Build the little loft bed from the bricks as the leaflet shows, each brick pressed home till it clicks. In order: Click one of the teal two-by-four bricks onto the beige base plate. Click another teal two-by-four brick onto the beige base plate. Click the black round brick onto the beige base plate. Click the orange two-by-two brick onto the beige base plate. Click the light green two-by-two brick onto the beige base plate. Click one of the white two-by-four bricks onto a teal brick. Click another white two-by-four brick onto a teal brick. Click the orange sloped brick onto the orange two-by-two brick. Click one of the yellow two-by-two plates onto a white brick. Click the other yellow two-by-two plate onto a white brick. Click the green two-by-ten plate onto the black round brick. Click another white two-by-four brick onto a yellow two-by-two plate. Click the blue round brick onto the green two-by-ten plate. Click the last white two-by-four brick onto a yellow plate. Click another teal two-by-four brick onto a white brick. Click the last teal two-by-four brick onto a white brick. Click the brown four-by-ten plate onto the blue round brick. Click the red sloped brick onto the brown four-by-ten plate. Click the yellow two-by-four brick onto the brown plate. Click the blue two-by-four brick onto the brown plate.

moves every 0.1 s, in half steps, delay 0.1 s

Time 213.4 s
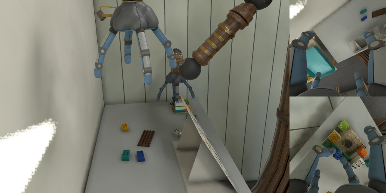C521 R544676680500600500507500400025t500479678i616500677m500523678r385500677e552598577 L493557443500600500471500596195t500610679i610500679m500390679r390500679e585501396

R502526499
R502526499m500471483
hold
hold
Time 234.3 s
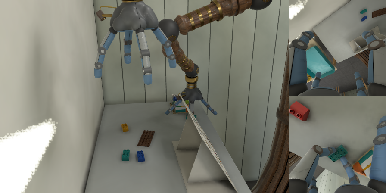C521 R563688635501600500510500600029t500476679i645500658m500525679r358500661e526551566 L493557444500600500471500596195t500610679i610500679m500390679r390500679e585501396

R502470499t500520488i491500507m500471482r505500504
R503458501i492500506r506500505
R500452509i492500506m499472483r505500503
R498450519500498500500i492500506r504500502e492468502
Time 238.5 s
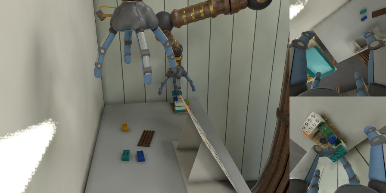C521 R547670692501600500487500599025t500478678i615500677m500523678r384500677e524546606 L493557444500600500471500596195t500610679i610500679m500390679r390500679e585501396

hold
R502502499
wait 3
R502506499
R502512499
R502518499
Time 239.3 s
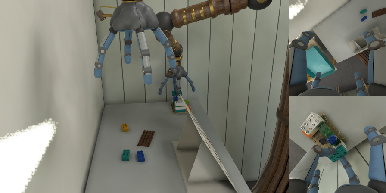C521 R547670692500600500487500599025t500478678i615500677m500523677r384500677e524546607 L493557444500600500471500596195t500610679i610500679m500390679r390500679e585501396

R502524499
R502528499
R502526499
R502526499
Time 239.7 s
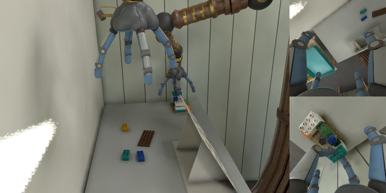C521 R547671692500600500487500599025t500478677i615500677m500523677r384500677e524547607 L493557443500600500471500596195t500610679i610500679m500390679r390500679e585501396

hold
hold
R504512498t500510495m500486493
R504502498t500501500m500500501
R504500498t500499500m500501500
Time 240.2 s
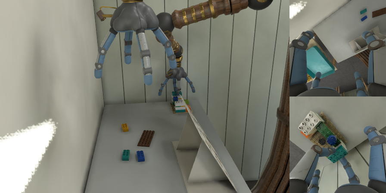C521 R547672692500600501487500599025t500478677i615500677m500523676r384500677e524547607 L493557443500600500471500596195t500610679i610500679m500390679r390500679e585502396

R504498498t500499500
R504492498t500498499m500501499
R504482498t500497500i502500499m500502500r498500499
R501470497t500493500i514500493m500507501r486500492
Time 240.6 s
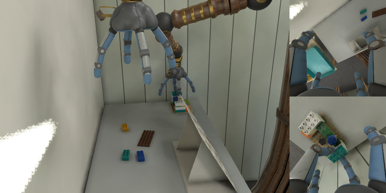C521 R547671692501600500487500599030t500475678i615500677m500525677r384500677e524547607 L493557444500600500471500596195t500610679i610500679m500390679r390500679e585501396

R501466497i517500491m500507502r480500489
R500474496t500495501i521500488r480500488
R498480490500498500500t500498501i514500491r484500489
R488480470500492500500i512500491r490500492
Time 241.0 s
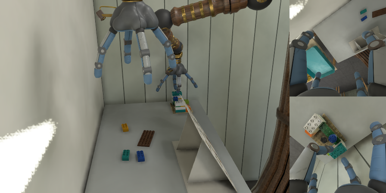C521 R547665692500600500487500599044t500468678i633500668m500532678r366500667e523543606 L493556444500600500471500596195t500610679i610500679m500390679r390500679e585501396

R478476448500486500500r494500495e490488441
R465478424500480500500i505500496r497500497
R454482404500476500500i503500497r498500498
R451488397499474498500i502500498
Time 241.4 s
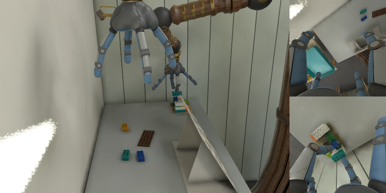C521 R542661681500600500477500597045t500467679i644500660m500532678r356500659e521539593 L493556444500600500471500596195t500610679i610500679m500390679r390500679e585501396

R451494397499474498500
R451498397498474501500
R451500399498472501500
R451500399500472500500e520494400
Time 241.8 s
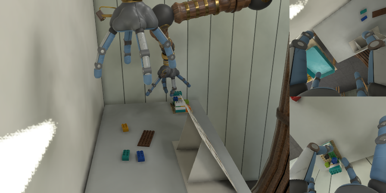C521 R530659658500600500458500591045t500467679i646500658m500532678r354500658e521534571 L493557444500600500471500596195t500610679i610500679m500390679r390500679e585501396

R451502397500474500500
R451504397498474501500
R450506400498474501500
R450506400500474500500
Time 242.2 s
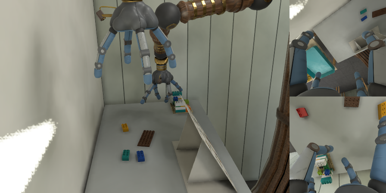C521 R519660636500600500440500580045t500467679i646500658m500532678r354500658e526532550 L493557444500600500471500596195t500610679i610500679m500390679r390500679e585501396

R451508399500474500500
R451508399498472501500
R451508399498472501500
R450510400500474500500e535504442
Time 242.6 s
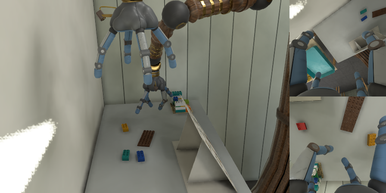C521 R508662613500600500425500566045t500467679i646500658m500532678r354500658e533530534 L493557443500600500471500596195t500610679i610500679m500390679r390500679e585501396

R450512402500474500500e537514446
R452512401498474501500e531512457
R451512399498474501500
R450514400498474501500
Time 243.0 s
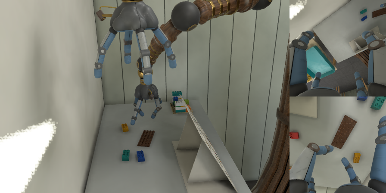C521 R496665591501600501413500549045t500467679i646500658m500532678r354500658e541531522 L493557443500600500471500596195t500610679i610500679m500390679r390500679e585501396

R450516402500474500500
R451516404501474502500
R451518404499472503500
R451522404498472501500
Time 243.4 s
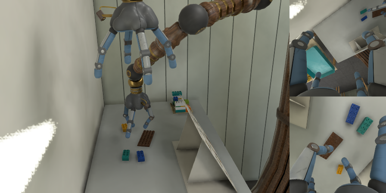C521 R485668569501600501405501531045t500467679i646500658m500532678r354500658e547533514 L493557443500600500471500596195t500610679i610500679m500390679r390500679e585501395

R451524404498474501500
R456530408498476501500
R461534419499478503500
R475528450499486503500
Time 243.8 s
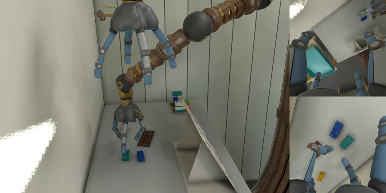C521 R474674547501600501401501511045t500467679i646500658m500532678r354500658e550540513 L493557443500600500471500596195t500610679i610500679m500390679r390500679e585501395

R490514478
R498506496496498502500
R501504502
hold
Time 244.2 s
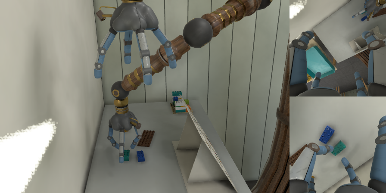C521 R470679539501600501400501504045t500467679i646500658m500532678r354500658e550545514 L493557443500600500471500596195t500610679i610500679m500390679r390500679e585501395

hold
hold
hold
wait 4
R501500502
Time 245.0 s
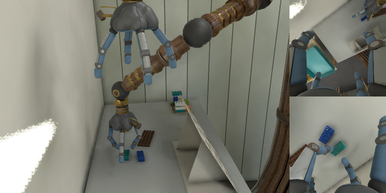C521 R470679539500600500400500504045t500467679i646500658m500532678r354500658e550545514 L493557443500600500471500596195t500610679i610500679m500390679r390500679e585501395

R502500504
R503500505
hold
R502498504
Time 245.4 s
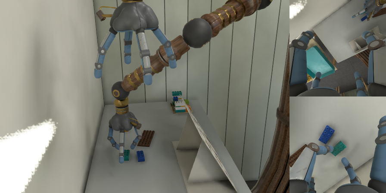C521 R470679540500600500400500504045t500467679i646500658m500532678r354500658e550545514 L493557443500600500471500596195t500610679i610500679m500390679r390500679e585501395

hold
hold
Re511532499
Re524552495
Re527558496
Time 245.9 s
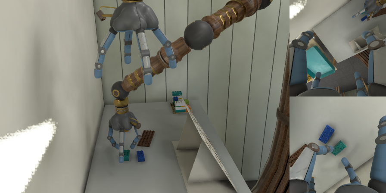C521 R470679540500600500400500504045t500467679i646500658m500532678r354500658e551547514 L493557443500600500471500596195t500610679i610500679m500390679r390500679e585501395

Re525558502
Re524558504
Re524556509
Re523558512
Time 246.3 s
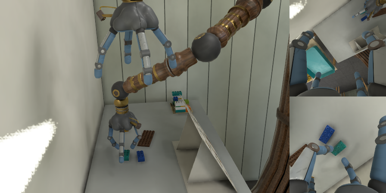C521 R470679540500600500400500504045t500467679i646500658m500532678r354500658e558558512 L493557443500600500471500596195t500610679i610500679m500390679r390500679e585501395

Re520556515
Re520556519
Re517554523
R502500504e514552526
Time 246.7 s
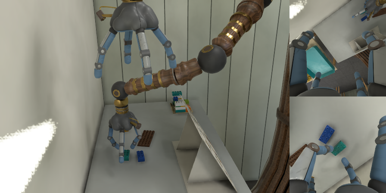C521 R470679540500600500400500504045t500467679i646500658m500532678r354500658e564570513 L493557443500600500471500596195t500610679i610500679m500390679r390500679e585501395

Re513544525
hold
hold
R501498502
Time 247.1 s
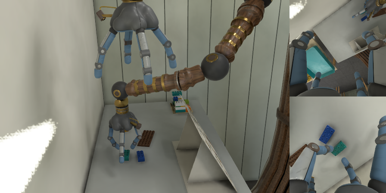C521 R470679540500600500400500504045t500467679i646500658m500532678r354500658e568579516 L493557443500600500471500596195t500610679i610500679m500390679r390500679e585501395

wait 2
R501504502
R502510499
R502518499
R502524499
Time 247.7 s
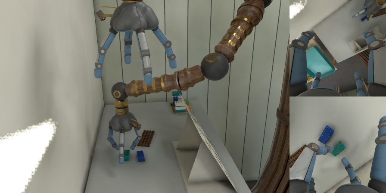C521 R470680539500600500400500504045t500467679i646500658m500532678r354500658e568579517 L493557443500600500471500596195t500610679i610500679m500390679r390500679e585501395

R503526501
R502524504
R501516502
R501510502
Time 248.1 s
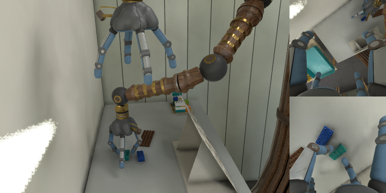C521 R470686539500600500400500504045t500467679i646500658m500532678r354500658e567581519 L493557443500600500471500596195t500610679i610500679m500390679r390500679e585501395

hold
hold
R503498501
hold
hold
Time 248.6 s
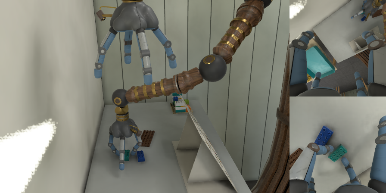C521 R470688539500600500400500504045t500467679i646500658m500532678r354500658e567581520 L493557443500600500471500596195t500610679i610500679m500390679r390500679e585501395

hold
Rt500505500m500496500
R502500504
Rt500505500m500496500
Rt500505500m500496500
R503498501t500505500m500496500
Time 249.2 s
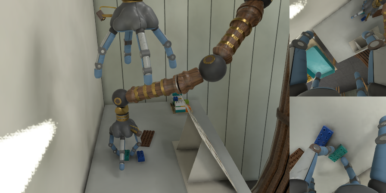C521 R470688539500600500400500504037t500472679i646500658m500529679r354500658e567581520 L493557443500600500471500596195t500610679i610500679m500390679r390500679e585501395

Rt500505500m500496500
Rt500505500m500495500
Rt500503498m500495498
R501492502t500511493i495500504m500484491r505500505
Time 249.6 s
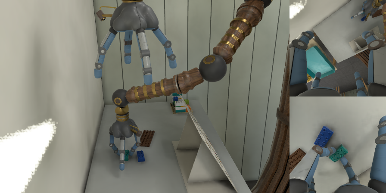C521 R470688539500600500400500504029t500477680i646500658m500525679r354500658e567581520 L493557443500600500471500596195t500610679i610500679m500390679r390500679e585501395

R501482502t500518489i493500506m500474484r508500506
R501466502t500520488i492500506m500472482
R504454505i492500506m500472483r510500508e500490491
R507452510500496500500i492500506r505500504
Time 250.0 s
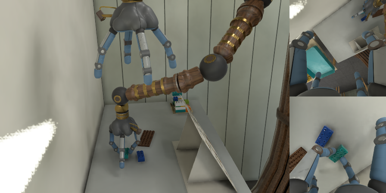C521 R470684539500600500400500504025t500478678i639500663m500523678r363500666e567580518 L493557443500600500471500596195t500610679i610500679m500390679r390500679e585501395

R514452522502490499500i492500505r503500502
R528444547502480499500i492500505r502500501
R543438570500472500500i492500505r502500501
R554444585499466498500i492500505r503500502e522518496
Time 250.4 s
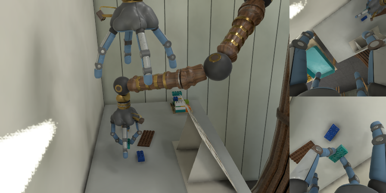C521 R473673544500600501400500495025t500479678i629500670m500523678r370500670e571578514 L493557443500600500471500596195t500610679i610500679m500390679r390500679e585501395

R561454591499462498500i491500505r505500503e521528508
R565464593501462497500e521532512
R569470592501462497500e519536518
R572478595501462497500i496500501r502500501e520542524
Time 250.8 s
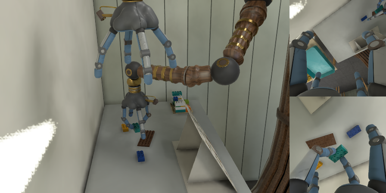C521 R486662563499600500405499468025t500479678i620500675m500523678r375500673e578584513 L493556443500600500471500596195t500610679i610500679m500390679r390500679e585501396

R574484594500462500500e520544528
R574488594499464498500e519546536
R573492596501464497500r502500501e504530529
R571496597501464497500e487504515
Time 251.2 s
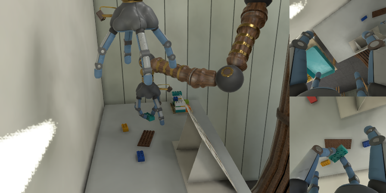C521 R502658583499600500418499443025t500479678i616500677m500523678r376500674e584594518 L493557443500600500471500596195t500610679i610500679m500390679r390500679e585501396

R570498595499464498500e478498514
R567500597500462500500r502500501e469496519
R564504601502462499500e458492524
R562506601501464497500e459500534
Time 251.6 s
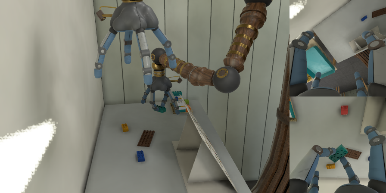C521 R517657604499600500438499421025t500479678i616500677m500523678r378500675e580594522 L493557443500600500471500596195t500610679i610500679m500390679r390500679e585501396

R560506602502464499500e456504544
R559506605502462499500e457508550
R558508603502462499500e452504557
R558508603502462499500e449500561
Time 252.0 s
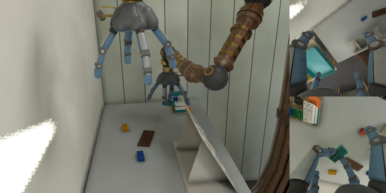C521 R530659626499600500463499407025t500479678i616500677m500523678r379500675e571595531 L493557443500600500471500596195t500610679i610500679m500390679r390500679e585501396

R559508600502462499500e452500568
R559508600502462499500e463510577
R558510597502464499500e463504577
R545512574501474502500e475504560
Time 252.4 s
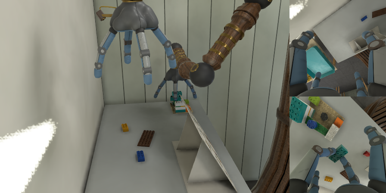C521 R542661649500600500492500400025t500479678i616500677m500523678r379500675e560596548 L493557443500600500471500596195t500610679i610500679m500390679r390500679e585501396

R529510548501482502500
R514508522
R505506506
R500510500
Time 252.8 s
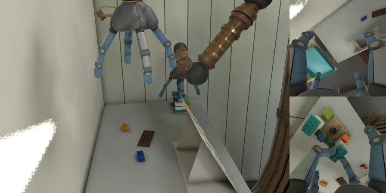C521 R549663661500600499507499400025t500479678i616500677m500523678r379500675e558598558 L493556444500600500471500596195t500610679i610500679m500390679r390500679e585501396

R502514499502500499500
R502514499
R502512499
R502508499
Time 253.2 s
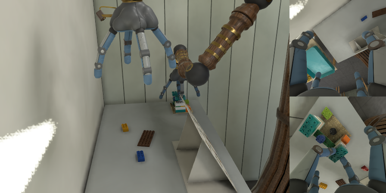C521 R549666661500600500507500400025t500479678i616500677m500523678r379500675e558599558 L493557444500600500471500596195t500610679i610500679m500390679r390500679e585501396

R502504499
hold
hold
hold
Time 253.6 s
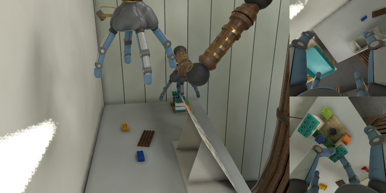C521 R549668661500600500507500400025t500479678i616500677m500523678r379500675e559599558 L493557444500600500471500596195t500610679i610500679m500390679r390500679e585501396

hold
hold
R502500499
hold
R502498499
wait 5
R502502499
R504506498
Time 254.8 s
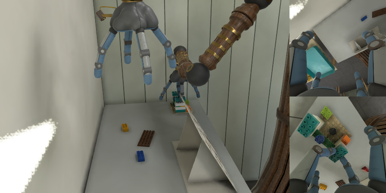C521 R549668661500600500507500400025t500479678i616500677m500523678r379500675e559599558 L493557444500600500471500596195t500610679i610500679m500390679r390500679e585501396

R504506498
R503504501
R503504501
R503504501
